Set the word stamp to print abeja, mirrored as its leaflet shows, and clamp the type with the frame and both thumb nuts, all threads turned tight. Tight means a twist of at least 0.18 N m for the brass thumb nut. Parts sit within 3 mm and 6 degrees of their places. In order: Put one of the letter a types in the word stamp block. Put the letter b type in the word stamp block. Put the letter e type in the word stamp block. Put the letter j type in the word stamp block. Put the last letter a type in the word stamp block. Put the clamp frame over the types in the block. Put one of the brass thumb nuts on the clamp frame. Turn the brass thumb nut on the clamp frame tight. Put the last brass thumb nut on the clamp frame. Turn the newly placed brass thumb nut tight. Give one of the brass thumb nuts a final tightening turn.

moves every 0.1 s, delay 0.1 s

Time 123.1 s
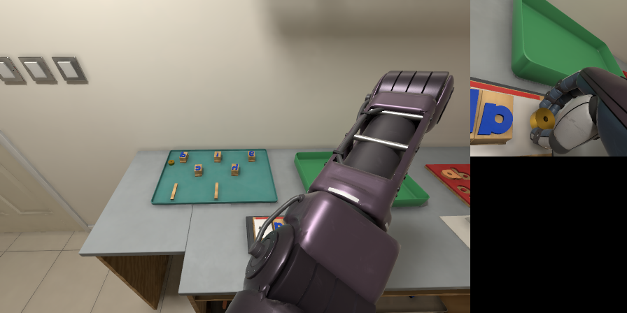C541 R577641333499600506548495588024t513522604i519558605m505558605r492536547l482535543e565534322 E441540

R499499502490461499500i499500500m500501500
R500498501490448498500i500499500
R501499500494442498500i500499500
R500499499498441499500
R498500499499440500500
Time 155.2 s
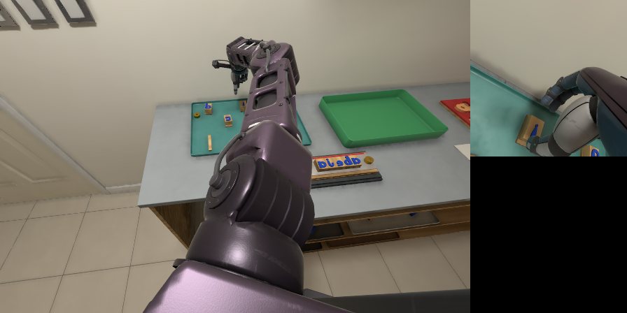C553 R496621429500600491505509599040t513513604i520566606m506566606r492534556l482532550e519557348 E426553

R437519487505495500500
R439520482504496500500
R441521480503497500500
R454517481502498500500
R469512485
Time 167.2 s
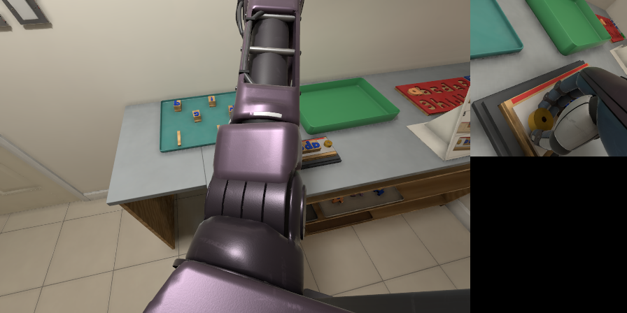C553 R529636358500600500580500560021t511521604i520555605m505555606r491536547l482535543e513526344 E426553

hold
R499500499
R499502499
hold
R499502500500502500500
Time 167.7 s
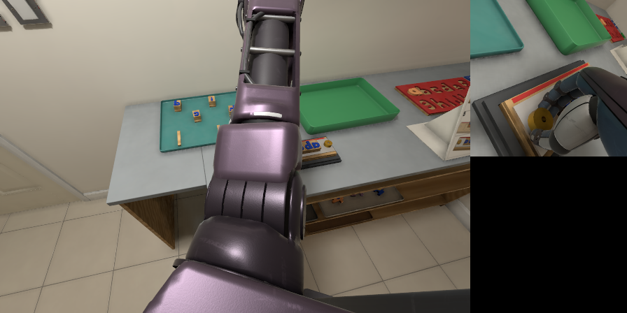C553 R529636357500600500580500560021t512521604i520555606m505555606r491536547l482535543e513526344 E426553

R499501500500511500500
R499500500500523500500t502514497m500495498
R499500499500539500500t503516496i499491498m500494498
R499500499500551500500t504519495i499490497m500493497
R499500499500558500500
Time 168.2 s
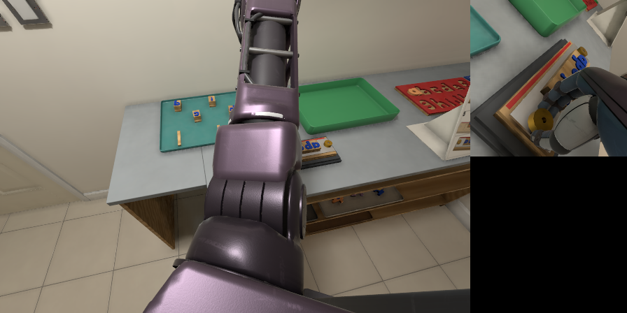C553 R530637358500600500597500525021t511521604i520555606m505554605r491536547l482535543e512527345 E426553

R499500500500561500500
R499500500500561500500
R498500499500561500500
R498500499500561501500
R499500500500561501500t506518495i498490497
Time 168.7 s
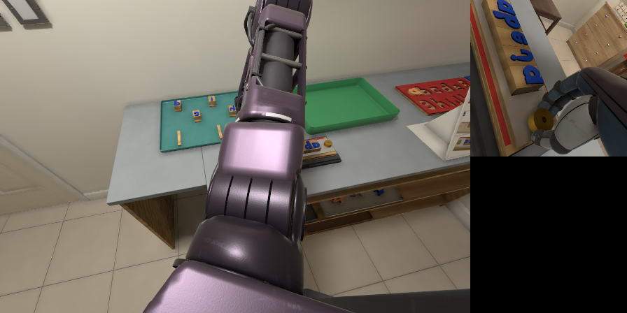C553 R529637357501600500570499428020t511522604i520555605m505555605r491536547l482535543e517532346 E426553

R499500500500562500500
R499500500500562500500
R499500500500562500500
R499500500500562500500
R500500500500562500500
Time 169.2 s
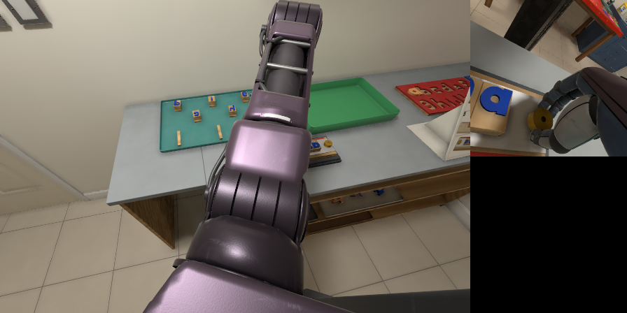C553 R528637357500600500470500405020t512522604i520555606m505554605r491536547l482535543e524538345 E426553

R500500500500562500500
R500500500500562500500
R500500500501561500500
R500500500501561500500
R500500500500562500500
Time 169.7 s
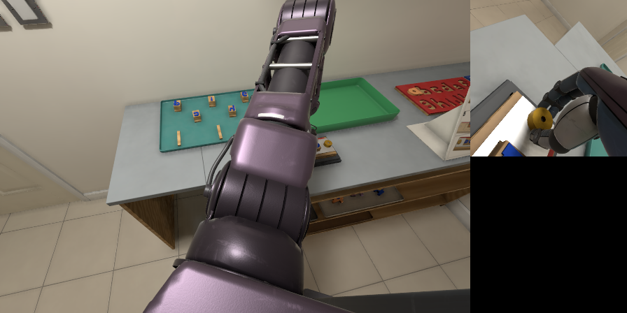C553 R528637358500600500402500480020t513521604i520555606m505554605r491536547l482535543e528535344 E426553

R500500499500562500500
R500500499500561500500
R499500499500561500500
R499500499500561500500
R499500499500561500500m500495498
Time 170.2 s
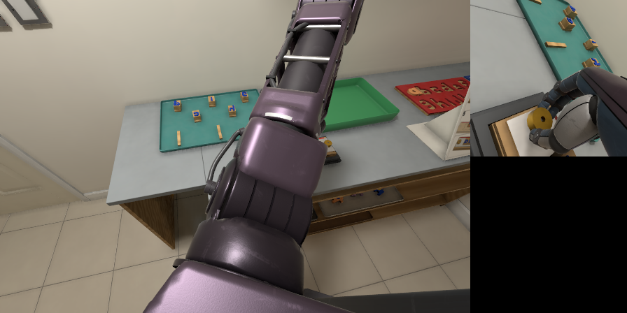C553 R529637358500600501437499578020t513521605i520555605m505553605r491536547l482535543e534529339 E426553

R499500499500557500500
R499500498500539500500
R499500498500517499500
hold
R498500499500500500500
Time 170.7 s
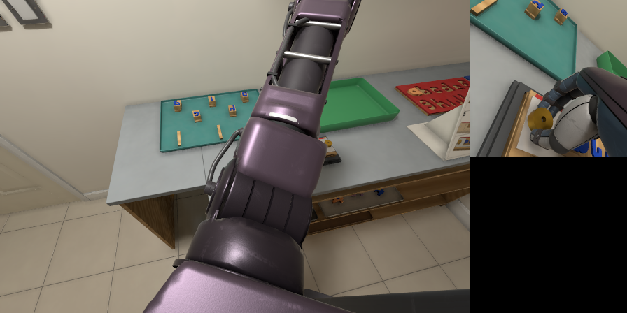C553 R530637358500600500499500600020t513521604i520555606m506554605r491536547l482535543e533527339 E426553

hold
hold
R499501500500499500500t502510497i499494498m500497499
R498500500500497500500t500501500i500499500m500499500
R498500500499491500500t500498500i500502500m500502500
R498500499497483499500t500496500i500504500m500504500
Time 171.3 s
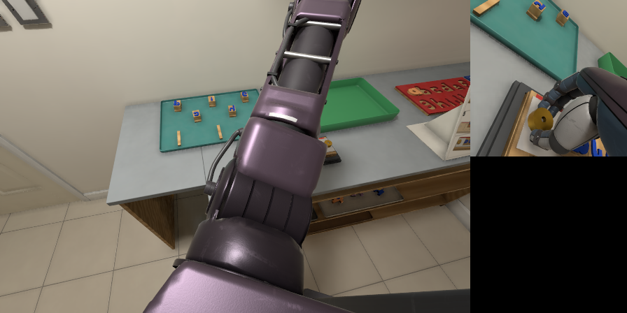C553 R529637358500600500496500600023t512520605i520556606m505555605r491536547l482535543e533527340 E426553

R497500499495468499500t500496500i500506500m500506500r500500501l500500501
R497499499494455498500t500497500m500505500r500499503l500498502e513495492
R500498499496448497500t500499500i500502500l501498505e512499494
R501499500498446498500t500501500m500501500r500499505l500499503e499504502
R500499499499445499500
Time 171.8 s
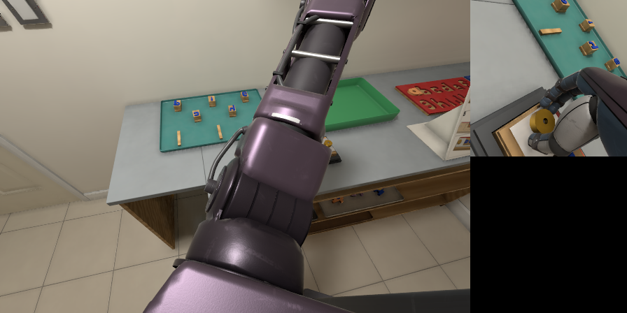C553 R529637358506600495434508574032t512516605i520562606m506561605r491535550l482533546e536526337 E426553

R499500498499442500500r500500503l500500501
R499500498500439500500
R499500497500438500500r500500502l500500501
R499500498500438500500l500500501
R500500498499438499500l500500501
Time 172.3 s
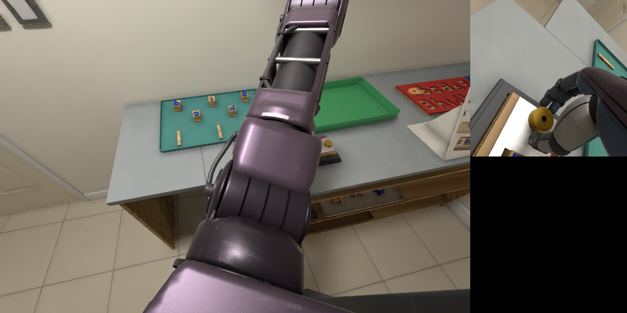C553 R529637358508600502402508480031t512517605i520562606m506561605r492534554l481534548e530531341 E426553

R500500498500438499500r500499501
R500500499500438500500l501500501
R499499499500438500500
R500499499500437499500
R500500499500438499500l500499501
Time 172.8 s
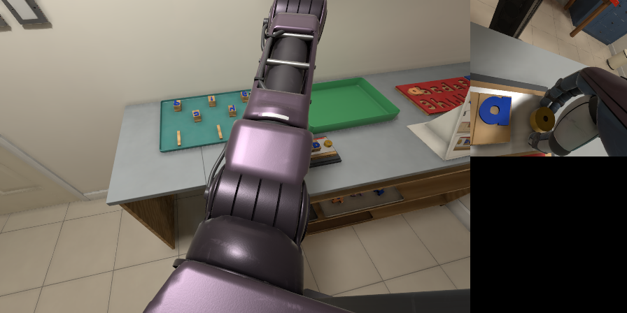C553 R529637358502600508474509404031t512517605i520562606m506561605r492533556l482533549e524534344 E426553

R499500499500438500500
R499499499500438500500
R499499500500439500500
R499499500500439499500
R499499499501438499500
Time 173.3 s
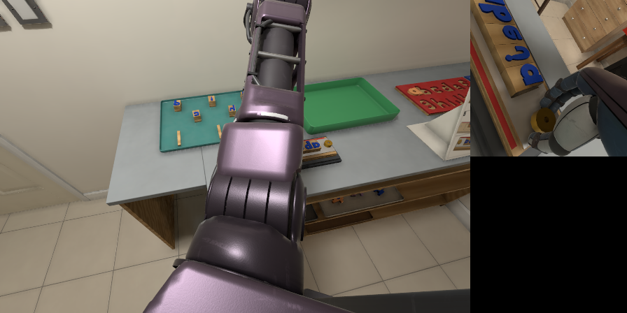C553 R529637358493600506573509432031t512517605i520561606m506561605r492533556l482533550e517530345 E426553

R499499499501441500500
R499499499500448500500e474494499
R499499499499453500500e487497499
R500499499499453500500e515496498
R500500499500450500500e537499497
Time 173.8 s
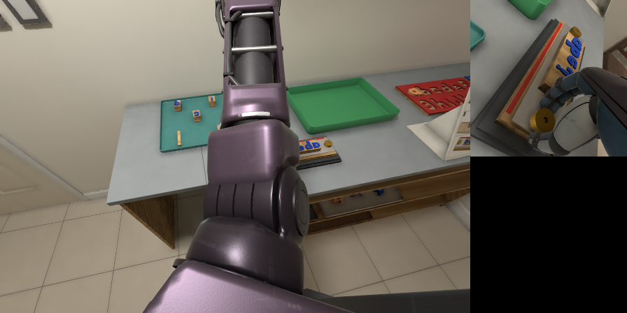C553 R529637358492600497598508521031t512517605i520561606m506561605r492533556l482533550e505525344 E426553

R499501499501455501500
R498501500501473501500
R498500500
hold
hold
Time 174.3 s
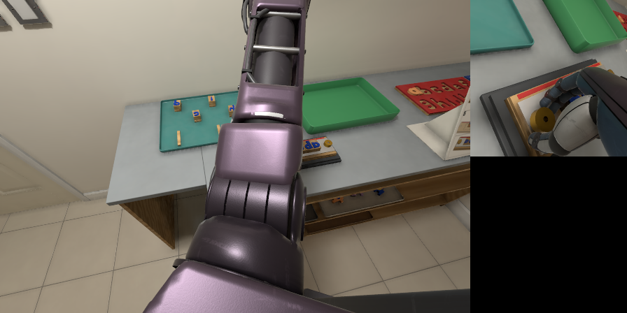C553 R529637358493600494575509565031t512517605i520561606m505561605r492533556l482533550e515525343 E426553

Rt500504500i500495500m500497500
R500499500501501500500t500505500i500494500m500495500
R500499500501502500500t500505500i500494500m500495500
R499500499500504500500t500505500i500495500m500495500
R499500499500511500500t500505499i500497499m500498499
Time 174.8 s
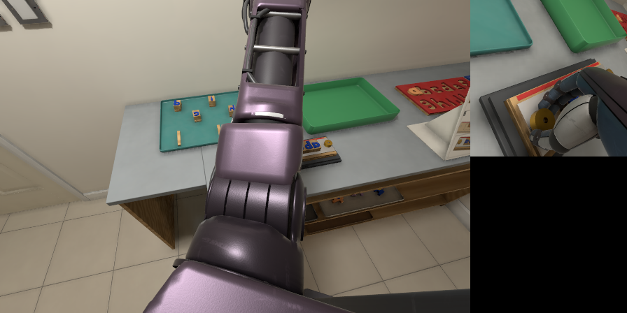C553 R529637358493600495577508563024t512521605i520556606m506558606r492533556l482533550e516525343 E426553

R499499499500521500500t501511497i499494498m500495498r500500498l501501498
R500499499500533500500t503517494i498491497m499492496e482501503
R500499499500543500500t503517494r500500497l501500498
R500499499500549499500t503518494i498490497m499491497l500500498
R500499499500552500500r500500498
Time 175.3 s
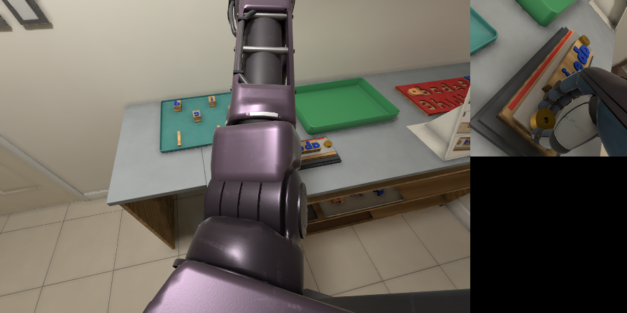C553 R529637358492600499598508517021t512523604i520555605m505557605r492533553l482533548e510526344 E426553

R500499499500554500500r500500498l500500498
R500499499500557500500t503518495r500500498
R499499498499560501500
R499499498500561501500r500500498l500501498
R499499499500561500500
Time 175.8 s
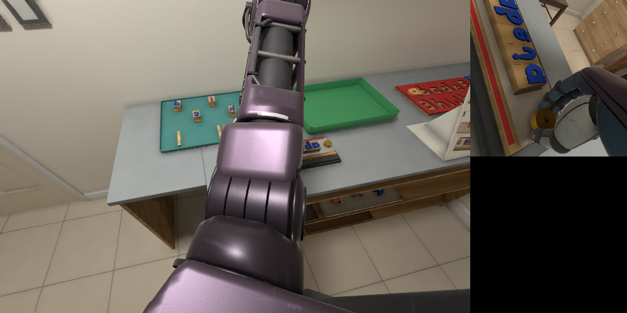C553 R529637358494600506575508434020t512523604i520555605m504557605r492533551l482533546e516530345 E426553

R498499499500561500500
R498499499500561501500i499489497r500501498l500501498
R498499499500562501500
R498499499500562500500
R498499500500562500500
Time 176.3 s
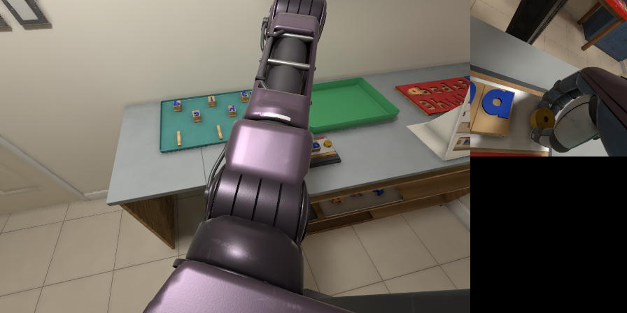C553 R529637357503600508467508406020t513523604i521556606m505557605r492534548l482535543e524534345 E426553

R498499500500562500500r500501500
R498499500500562501500
R499499500501561500500
R499499501501561500500
R499499501500561500500r499501499
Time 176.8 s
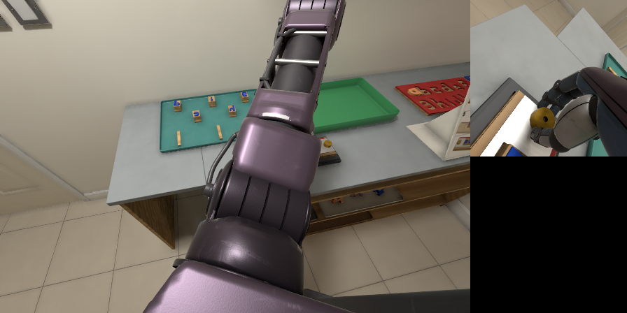C553 R529637357508600502403508476020t513523604i521555606m505556605r492535548l482535543e530532342 E426553

R499499501500561500500
R499499501500561500500
R499499500500557500500e511491491
R499499500500555500500e492494501
R499499500500556500500
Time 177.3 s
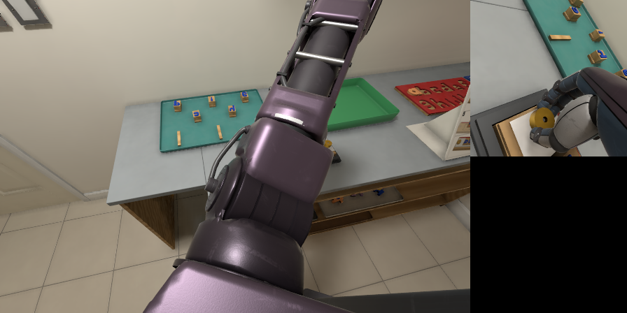C553 R529637358504600493438508578020t513523605i521555606m504556605r491536547l482535542e538527337 E426553

R499499500500557499500
R500499499500540499500
R500499499500518499500
hold
hold
